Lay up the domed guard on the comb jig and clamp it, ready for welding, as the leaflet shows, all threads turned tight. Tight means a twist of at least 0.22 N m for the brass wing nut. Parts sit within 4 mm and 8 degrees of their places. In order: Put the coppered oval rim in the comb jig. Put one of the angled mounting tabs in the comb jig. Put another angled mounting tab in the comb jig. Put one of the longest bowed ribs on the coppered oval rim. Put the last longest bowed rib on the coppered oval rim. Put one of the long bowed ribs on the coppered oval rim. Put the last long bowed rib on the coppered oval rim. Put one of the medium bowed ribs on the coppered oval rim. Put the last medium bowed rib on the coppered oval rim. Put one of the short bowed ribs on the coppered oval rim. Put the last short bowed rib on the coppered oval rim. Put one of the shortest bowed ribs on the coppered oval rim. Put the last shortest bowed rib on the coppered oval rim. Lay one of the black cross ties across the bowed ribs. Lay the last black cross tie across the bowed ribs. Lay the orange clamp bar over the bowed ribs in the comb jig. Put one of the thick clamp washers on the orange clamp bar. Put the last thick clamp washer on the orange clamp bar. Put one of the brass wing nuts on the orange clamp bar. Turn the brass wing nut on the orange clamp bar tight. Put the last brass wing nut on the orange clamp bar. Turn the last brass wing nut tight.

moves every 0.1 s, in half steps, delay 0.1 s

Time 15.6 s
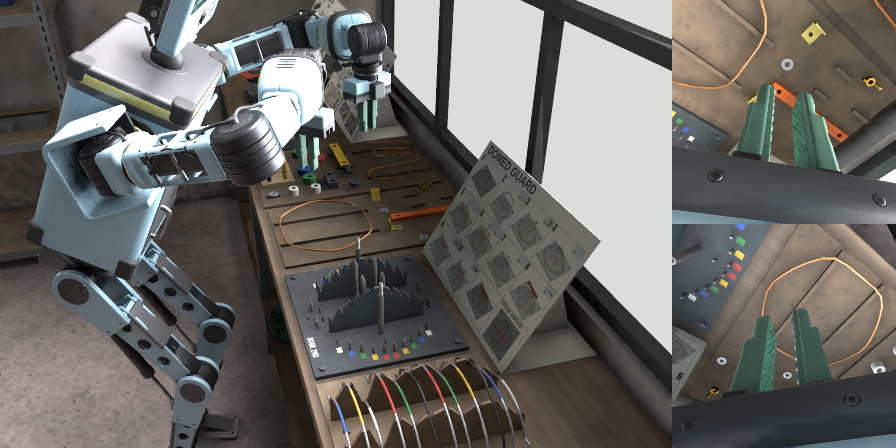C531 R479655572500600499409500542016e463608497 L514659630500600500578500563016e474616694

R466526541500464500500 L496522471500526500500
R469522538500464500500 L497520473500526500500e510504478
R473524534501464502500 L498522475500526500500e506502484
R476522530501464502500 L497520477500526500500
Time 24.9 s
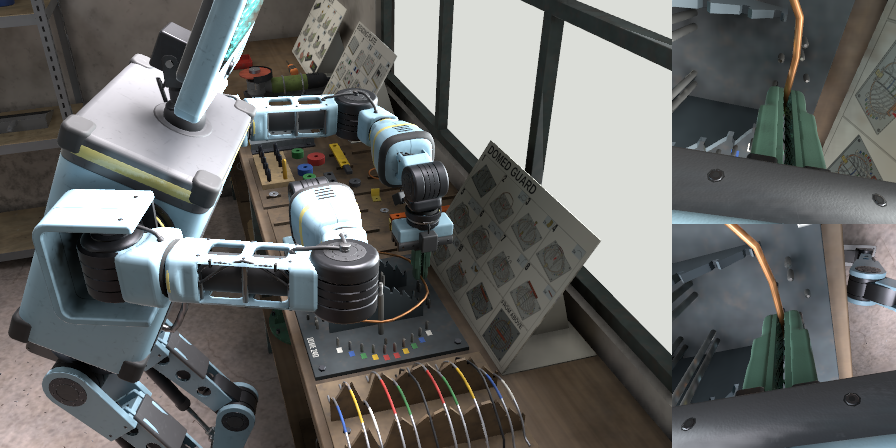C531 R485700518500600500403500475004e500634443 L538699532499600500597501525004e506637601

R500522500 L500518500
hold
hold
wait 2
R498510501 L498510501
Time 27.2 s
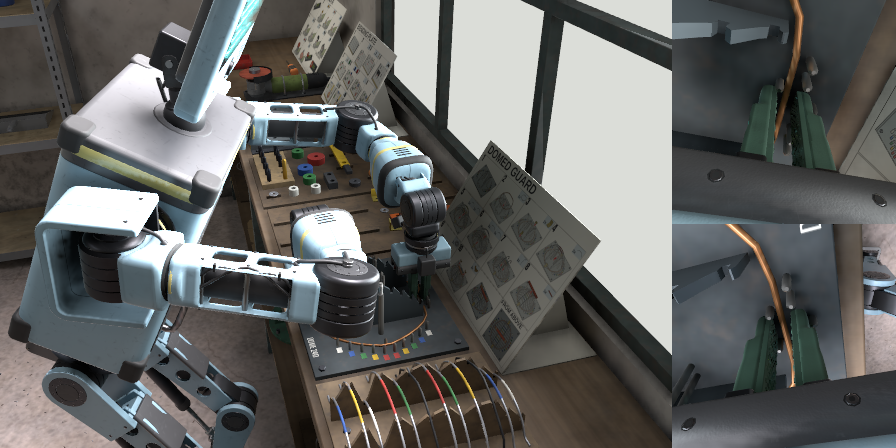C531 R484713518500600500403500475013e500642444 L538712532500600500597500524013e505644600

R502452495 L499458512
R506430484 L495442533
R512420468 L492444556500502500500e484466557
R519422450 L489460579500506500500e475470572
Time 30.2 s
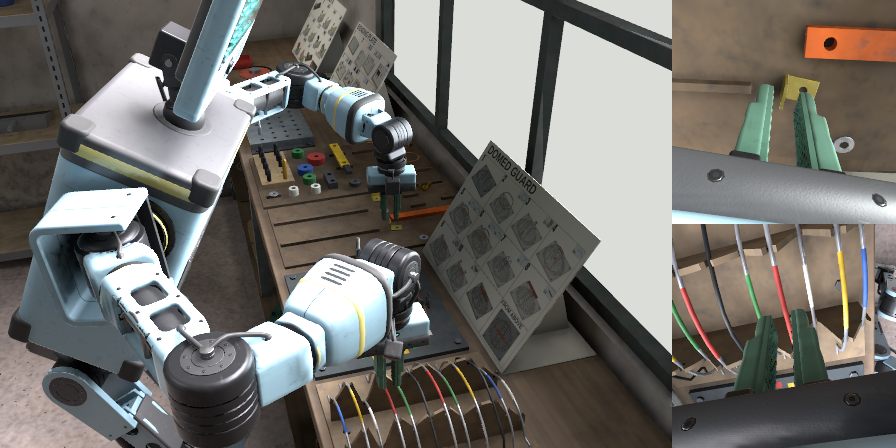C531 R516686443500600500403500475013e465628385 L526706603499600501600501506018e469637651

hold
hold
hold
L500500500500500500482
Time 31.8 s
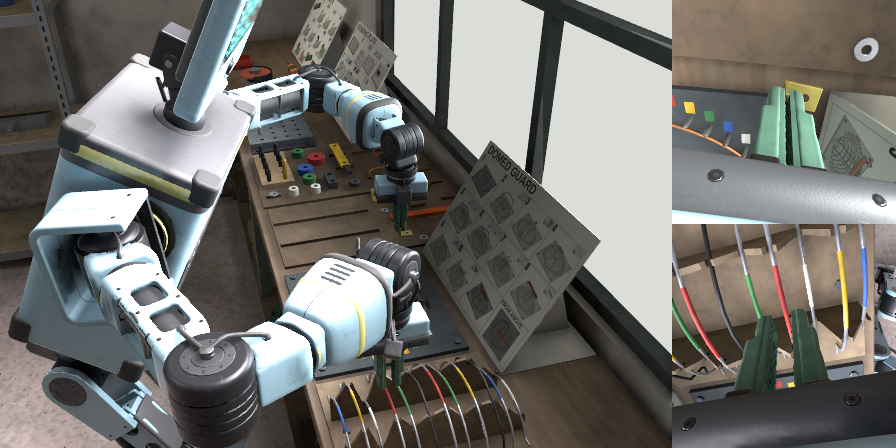C531 R516685444500600500403500475013e465628385 L531698577500600501599500512002e483635640

L520500391499490498500
L519498389497490499500
L518502392498490501500
L519500393500490500500
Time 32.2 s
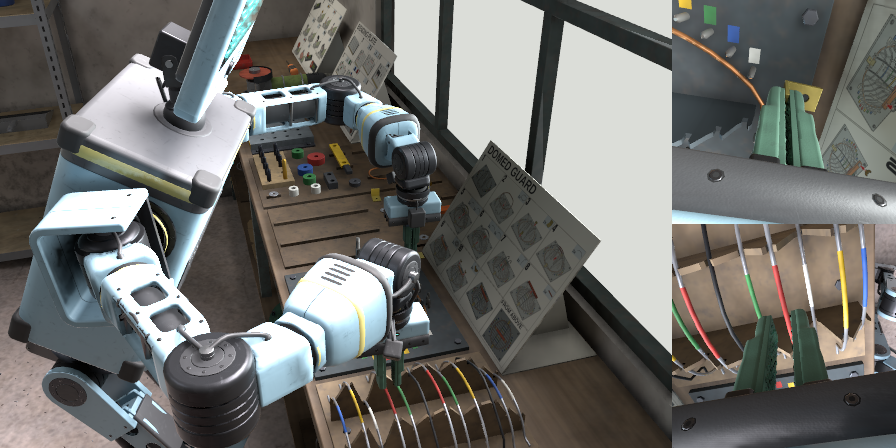C531 R516685444500600500403500475013e465628385 L535698553499600500598501520002e497636622

L518500398499492498500e538500409
L514502413499496498500e527498423
L510502439
L506502464
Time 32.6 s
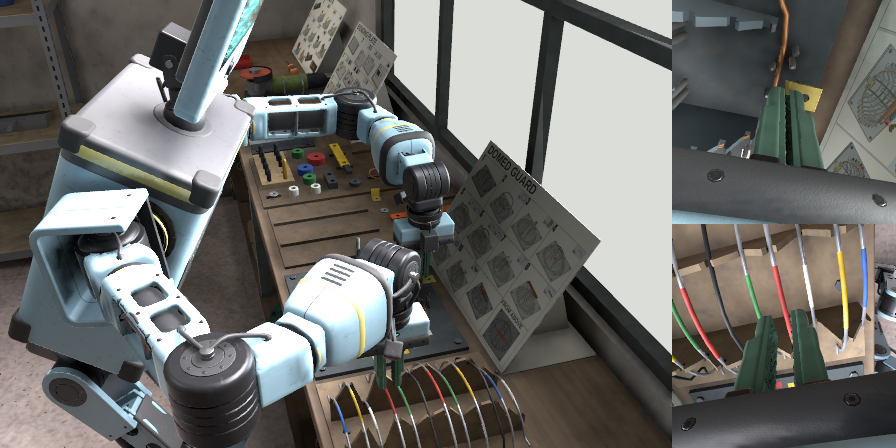C531 R516685443500600500403500475013e465628385 L539699533500600500597500525002e505637603

L502500486
L501500497
hold
hold
L497512512497500499500
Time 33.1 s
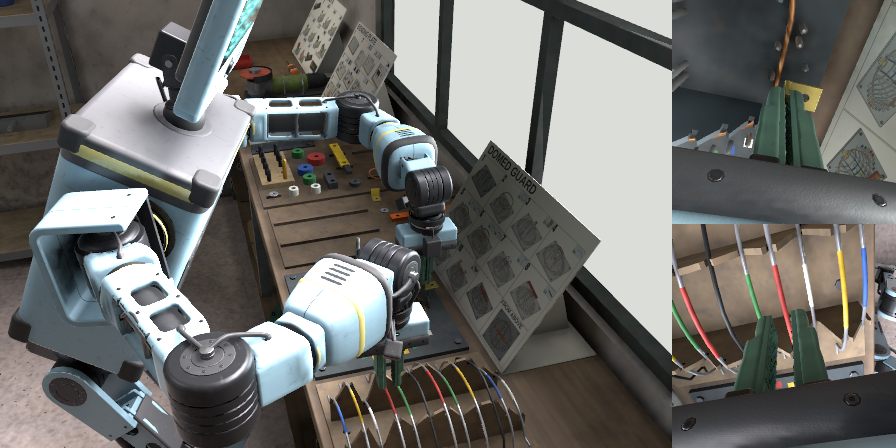C531 R516685444500600500403500475013e465628385 L540699530500600500597500525002e507638599

L494524520496498500500
L497534517496498500500
L499536507
L500532500
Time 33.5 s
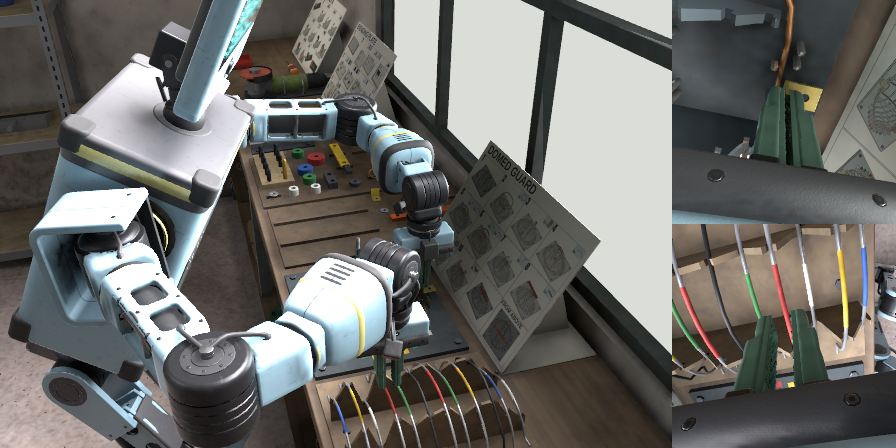C531 R516685444500600500403500475013e465628385 L539704533501600497597500525002e505640602

L500524500
L500512500
hold
hold
L500502500500500500511
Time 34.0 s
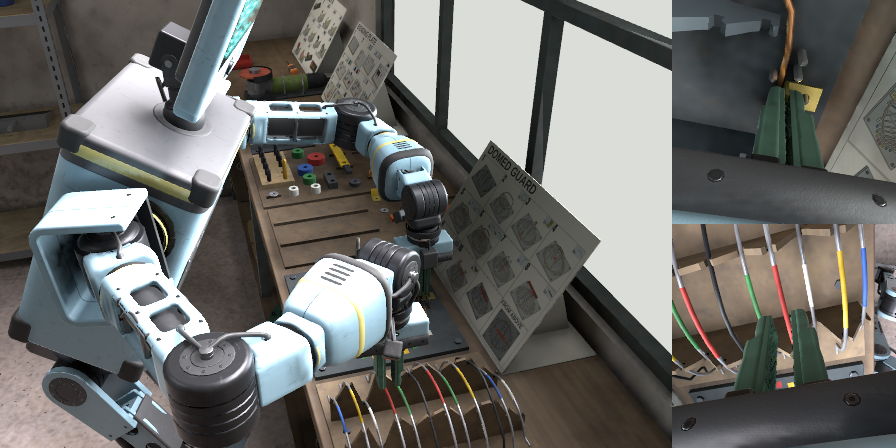C531 R516685444500600500403500475013e465628385 L539708533501600497597500525002e505643602

hold
hold
hold
L499490503
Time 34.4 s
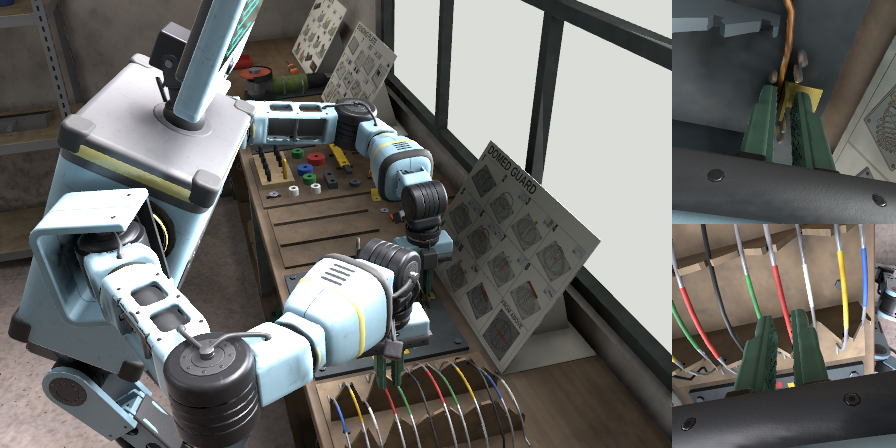C531 R516685444500600500403500475013e465628385 L539709533501600497597500525013e505643602

L500474504
L495462524
L489460559e484472557
L485468581500496500500e474474575
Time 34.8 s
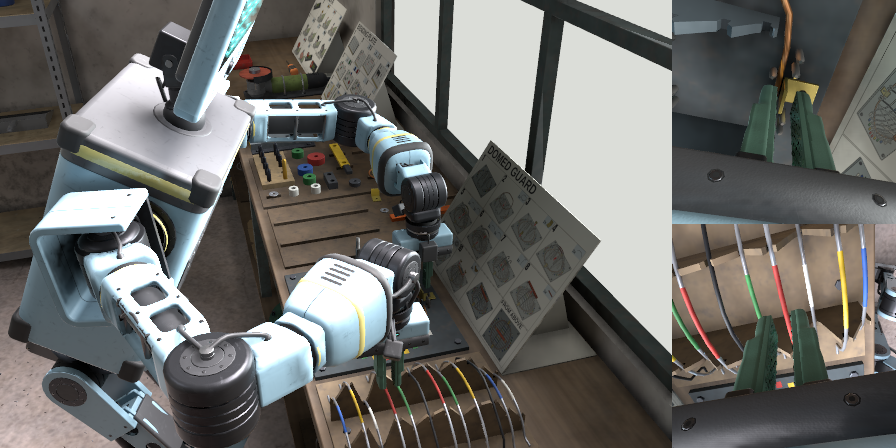C531 R516686443500600500403500475013e465628385 L538704535501600497597500525013e504641605

L483480584501488502500e469484573
L485488574501478502505e467494565
L487492560501470502500e472494552
L487496556501464502500
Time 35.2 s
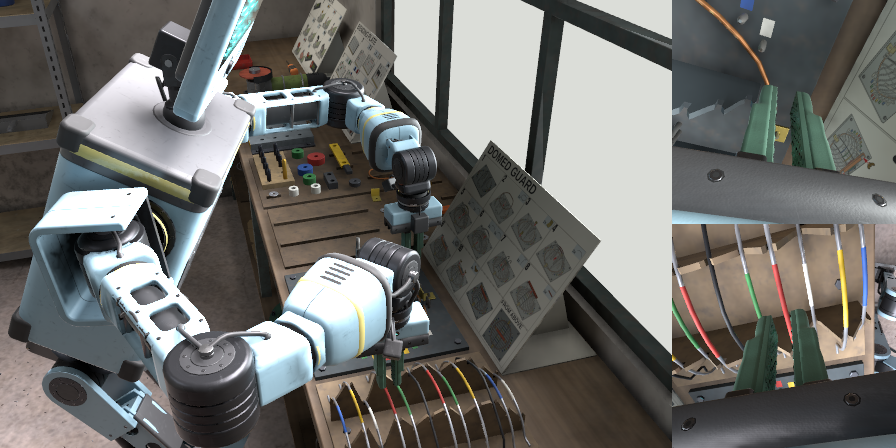C531 R516685444501600500403500475013e465628385 L535699552501600497594500534015e498637620

L489496559501462502500
L487496565503464501500
L485498570503464501500
L485498574500462500500
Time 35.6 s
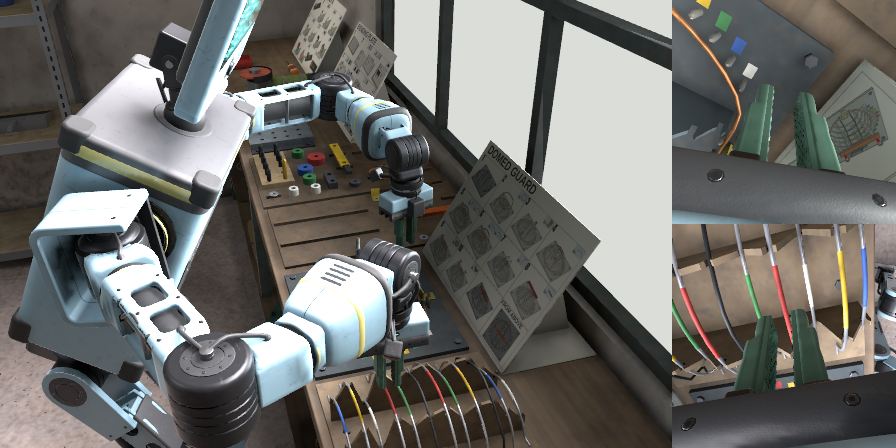C531 R516685444500600500403500475013e465628385 L532698565501600498581500558018e491636631

L485498581500462500500
L483498586501462502500e445490553
L481500591501462502500e441486550
L480500594501464502500
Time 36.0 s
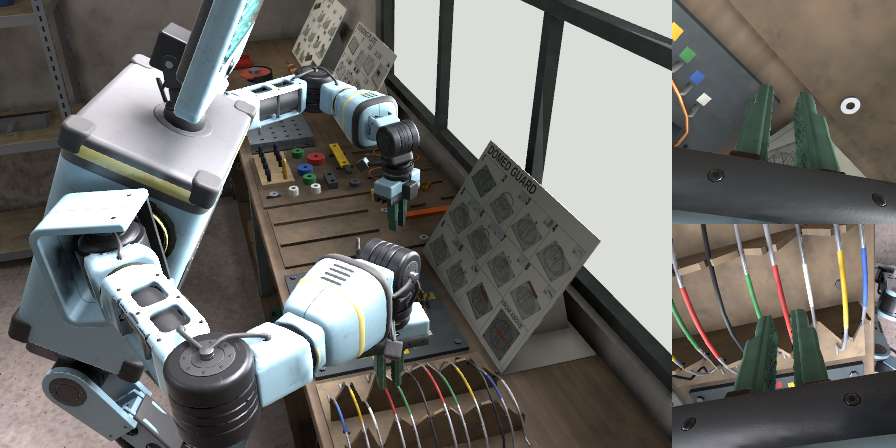C531 R516685444500600500403500475013e465628385 L529697583501600499561501579018e480636643

L480500590501464502500
L484500582501462502500
L485500574503462501500
L485500570503462501500
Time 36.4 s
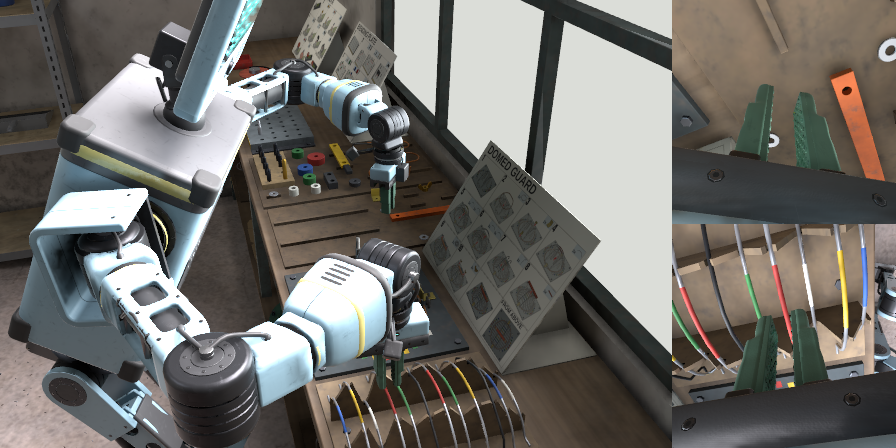C531 R516685444500600500403500475013e465628385 L524697602500600499536501593018e466634652

L487500565500464500500
L488500558500464500500
L488500553501462502500
L490500552503464501500
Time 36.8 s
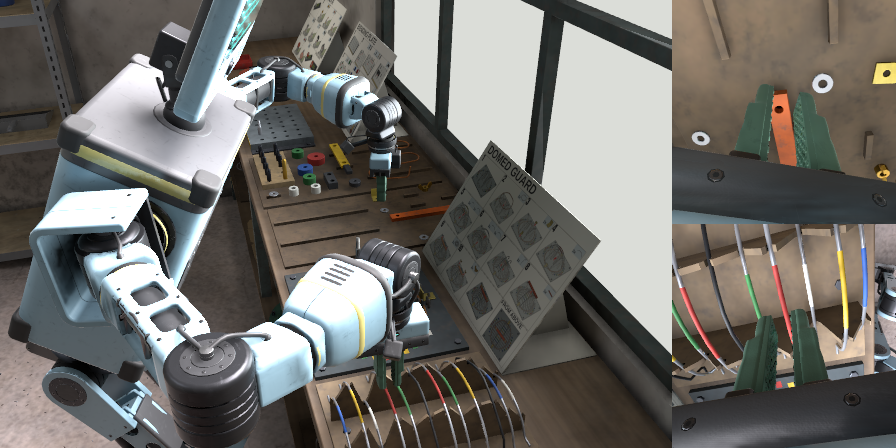C531 R516685444500600500403500475013e465628385 L521697616501600499509501600018e456634657

L490500557503470501500
L487500569500478500500
L481502587
L483502584
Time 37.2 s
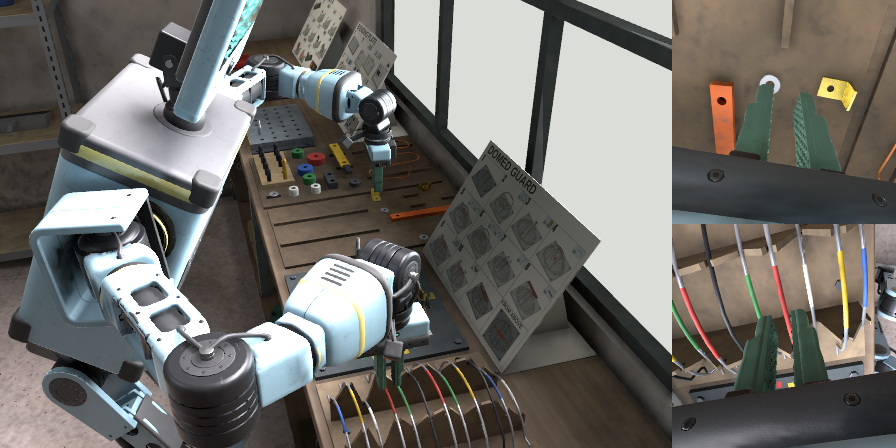C531 R516686443500600500403500475013e465628385 L519697629500600500486500599018e449633660

L487502565
L494502536
L498500514
hold
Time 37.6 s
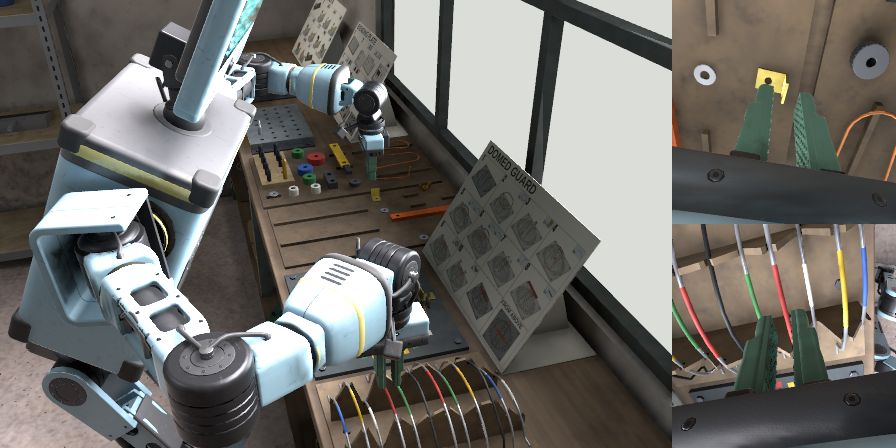C531 R516685444500600500403500475013e465628385 L516698643500600500485500599018e442633661

L500500500
hold
L504506500
L512518501
L515532500
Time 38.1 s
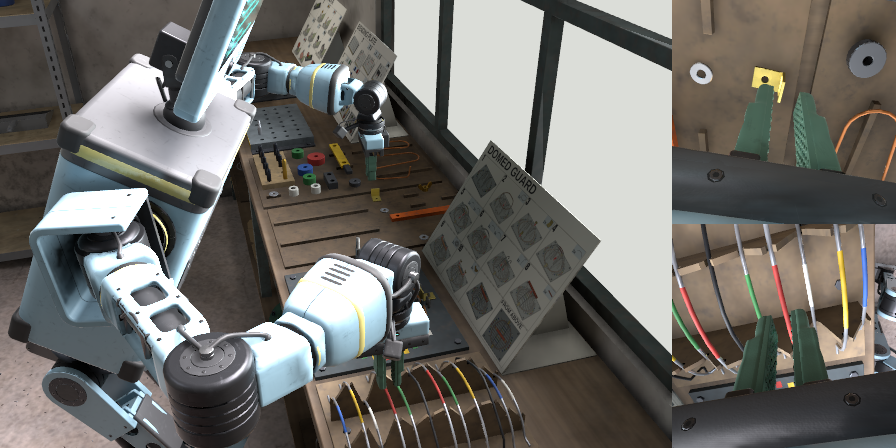C531 R516685444500600500403500475013e465628385 L516698644500600500485500599018e442633661

L513542501
L507544501
L503534501
L500520500
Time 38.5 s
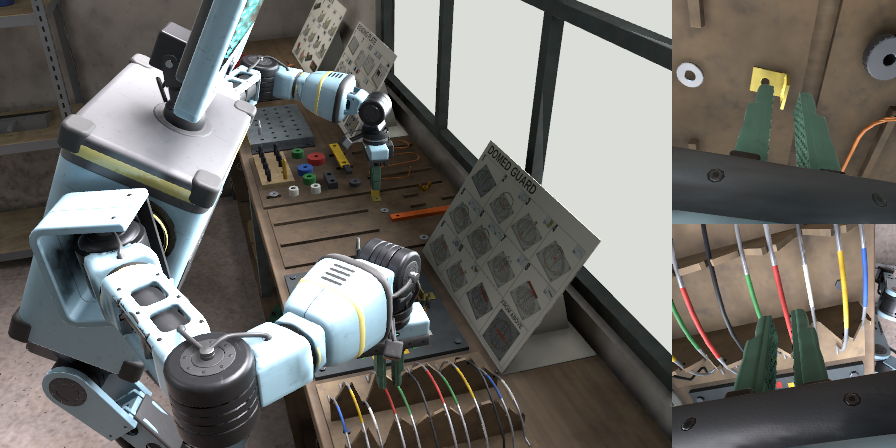C531 R516685444500600500403500475013e465628385 L518706644500600500485500599018e446635661

L500508500
hold
hold
L500500500500498500482
hold
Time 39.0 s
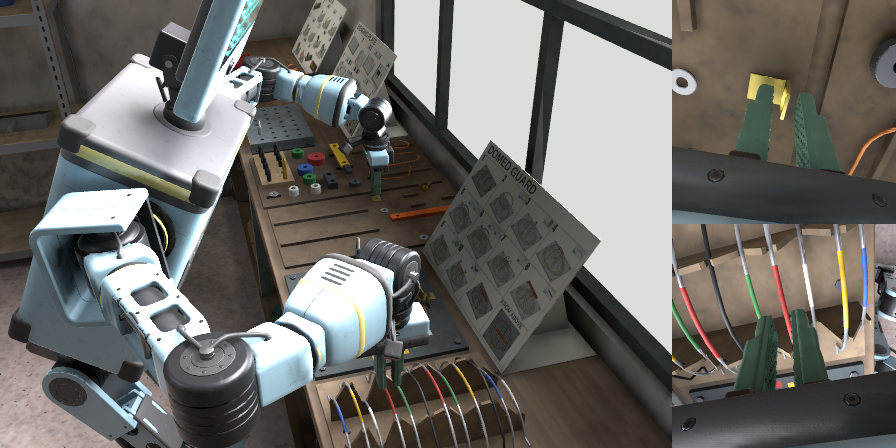C531 R516685444500600500403500475013e465628385 L519709644500600500485500599018e446635660

hold
hold
L500496500
L500482500
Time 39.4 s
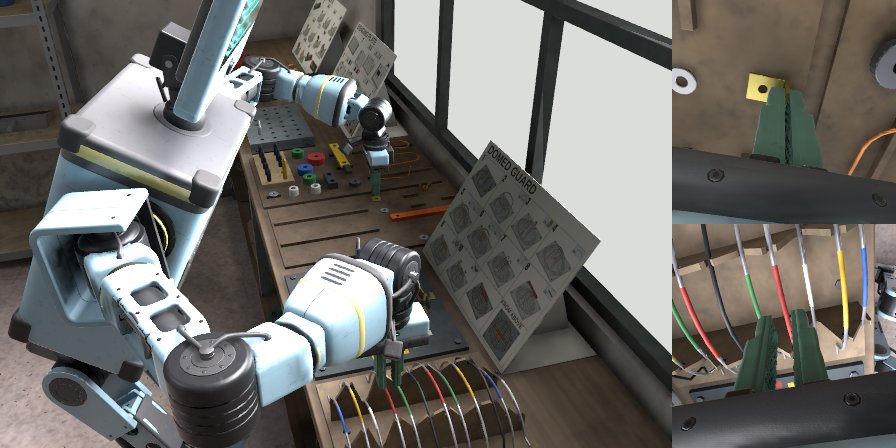C531 R516685444500600500403500475013e465628385 L518709644500600500485500599002e446635660

L498466495
L493448475
L489438450
L483442427
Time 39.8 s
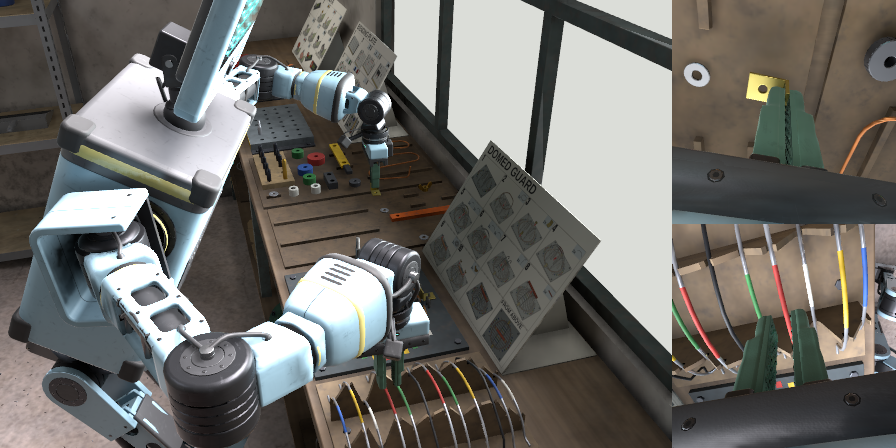C531 R516685444500600500403500475013e465628385 L518702642500600500484500599002e445634661

L477456414501502502500
L477472418501512502500
L482482429498520501500e519490498
L485490437498528501500e519494494
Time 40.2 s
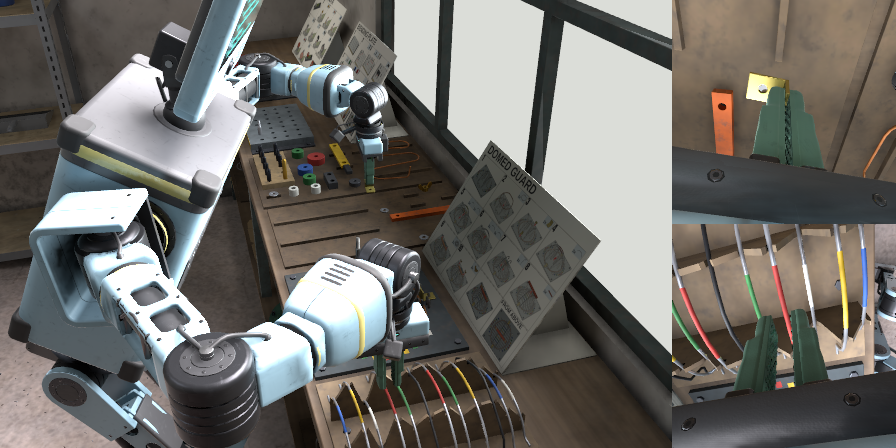C531 R516685443500600500403500475013e465628385 L514692625500600501488499599002e446633660

L485490441498534501500e520496496
L481494438499536503500
L484492435500536500500
L482496429500536500500
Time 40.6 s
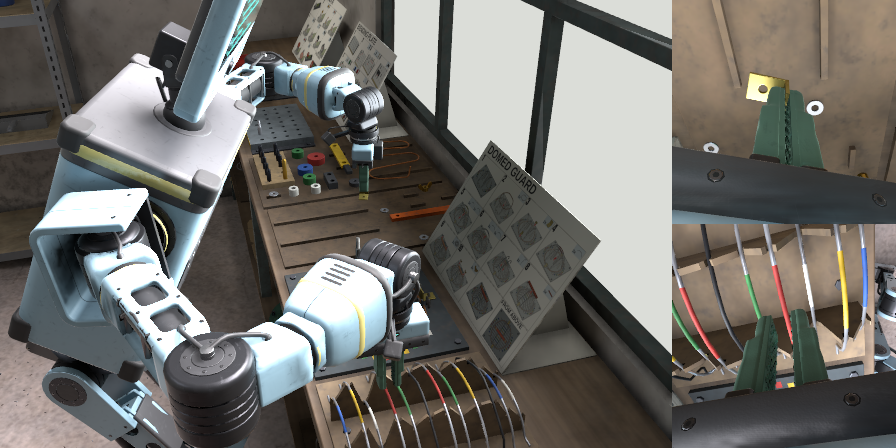C531 R516686444500600500403500475013e465628385 L510690611500600500512500599002e451632659

L479496424498536501500
L478496416498536501500
L478496409500536500500
L476498406500534500500
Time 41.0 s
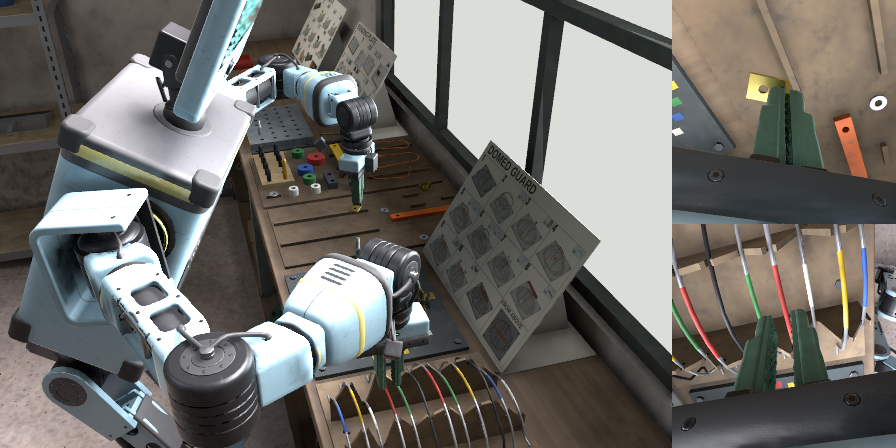C531 R516685444500600500403500475013e465628385 L506689594500600500539500592002e460632656

L474498402498534501500e577498451
L475500399498536501500e581494445
L474500402498536501500e579500437
L476502410498534501500
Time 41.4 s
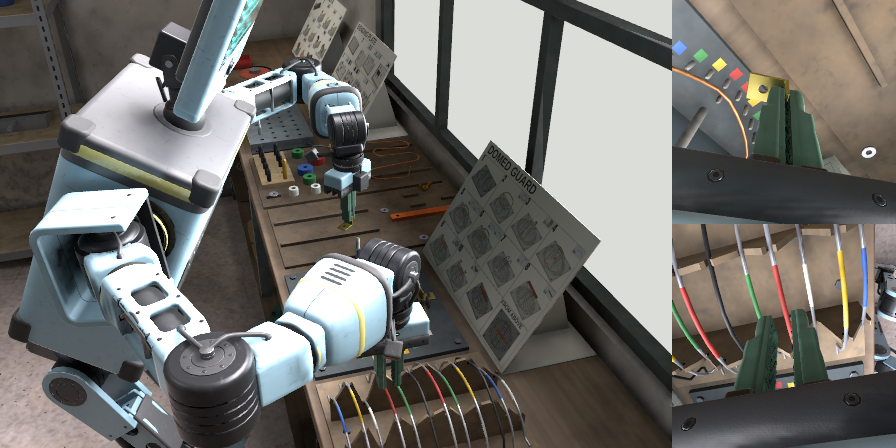C531 R516685444500600500403500475013e465628385 L501689573500600500562500579002e477632645

L479502417498536501500
L480502426500536500500
L483502431500536500500
L484504435498536501500
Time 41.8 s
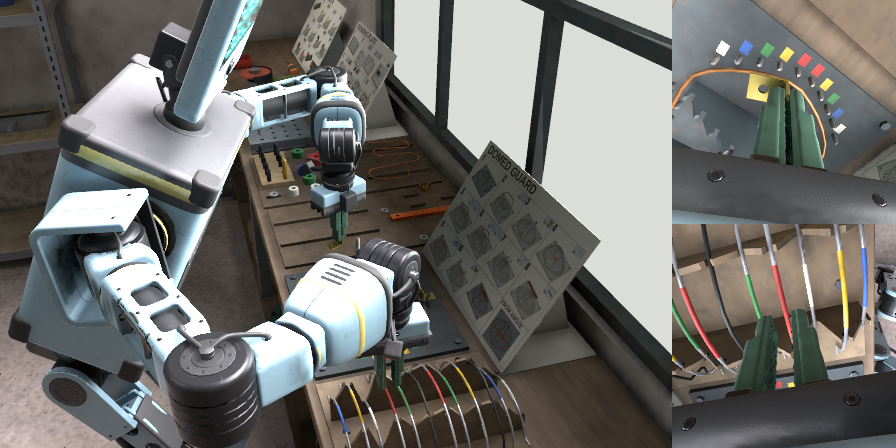C531 R516685444500600500403500475013e465628385 L496689555499600501581500559002e491634631

L485504441498534501500e536500438
L485504446497534499500e530498445
L487504445497534499500e528500444
L483510431500522500500
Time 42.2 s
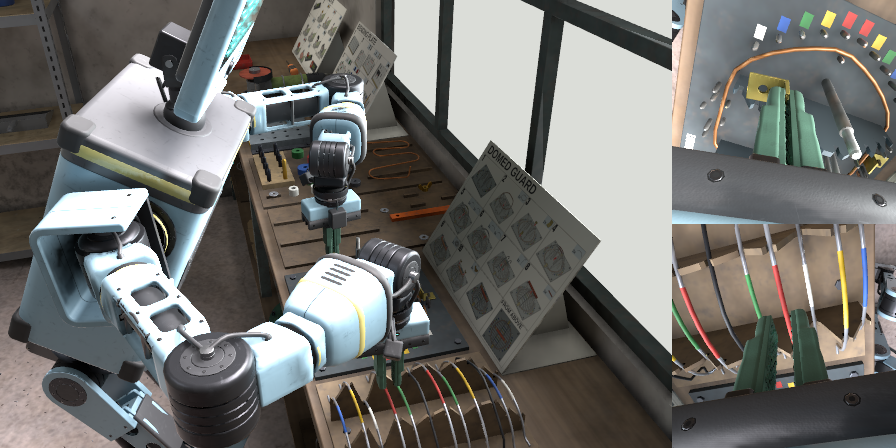C531 R516685444500600500403500475013e465628385 L493690541500600500593500536002e500634618

L479516413500510500500
L477522408
L477528418
L484532444
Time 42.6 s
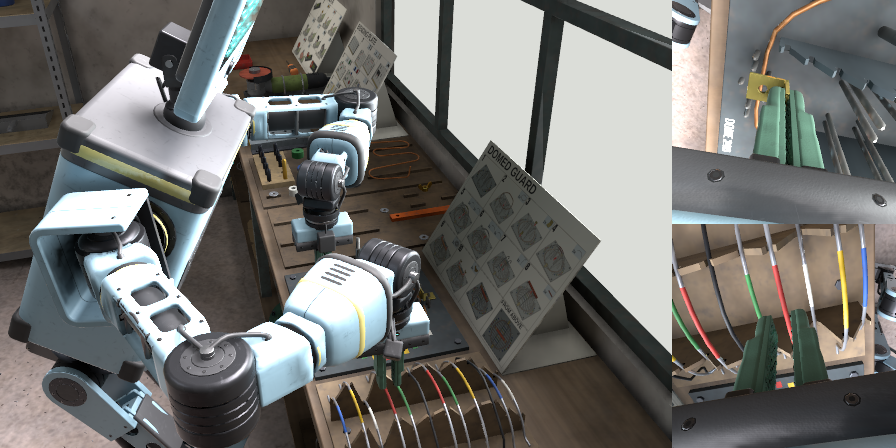C531 R516686443500600500403500475013e465628385 L489693524499600500597500525002e507637598

L491530469
L497518488
hold
hold
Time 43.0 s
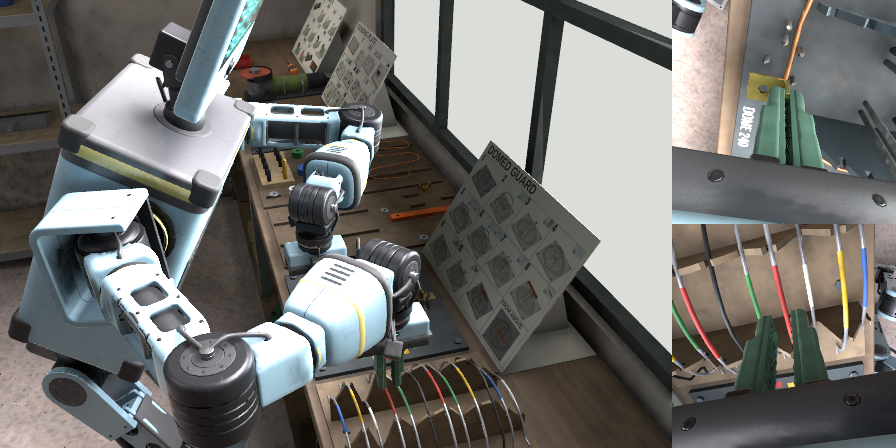C531 R516685444500600500403500475013e465628385 L486699515500600500597500525002e508641589

L496512511497500499500
L491524519495500498500
L492532517
L497534508e497512508
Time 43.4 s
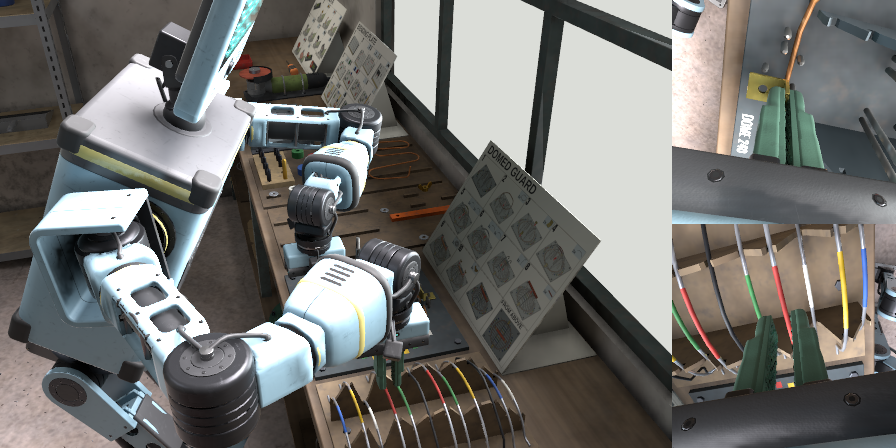C531 R516685443500600500403500475013e465628385 L485702517500600498597500525002e507643592

L500530500
L502522499
L500514500
hold
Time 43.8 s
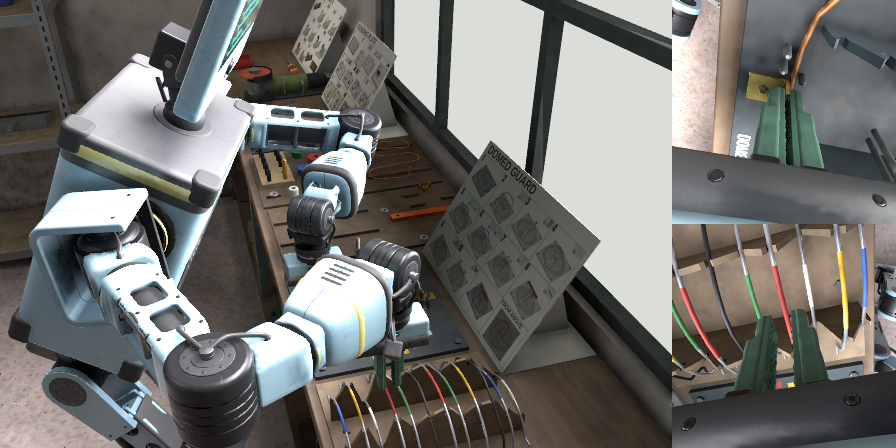C531 R516685443500600500403500475013e465628385 L485708518500600498597500525002e507646592

hold
hold
R501516502
R499532503499500503500
